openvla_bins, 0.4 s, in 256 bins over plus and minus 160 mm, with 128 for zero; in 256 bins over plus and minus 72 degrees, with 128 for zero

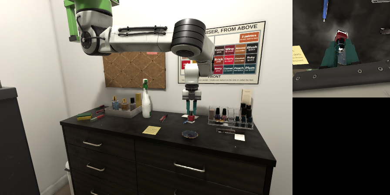R 249 79 815, 5 98 21, 96 2 -29, 22. Base. Camera 361, -5 -98 -22

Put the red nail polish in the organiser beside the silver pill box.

184 85 141 127 109 124 1 128 128 128
